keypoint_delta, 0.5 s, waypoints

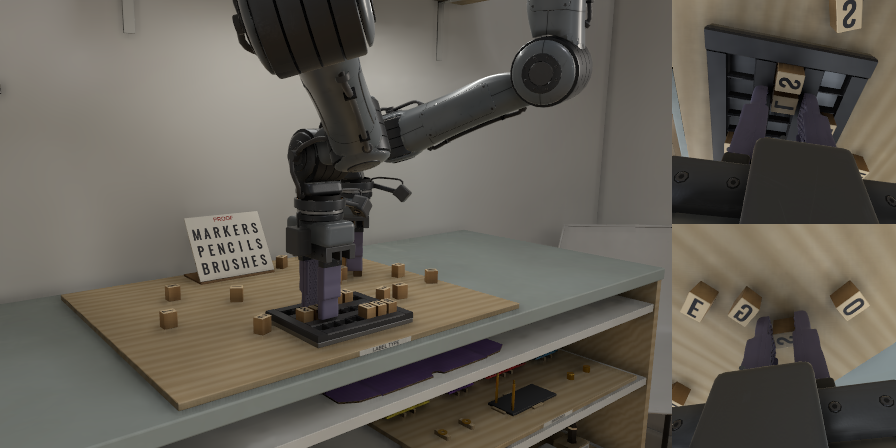R 35 263 1085, 0 100 0, 0 0 100, 19. L -21 257 804, 0 100 0, -61 0 80, 29. Base. Camera 296, 0 17 98, 100 0 0

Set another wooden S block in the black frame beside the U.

R503464489501500510500501490 L491476504504501502496501497 B500500500
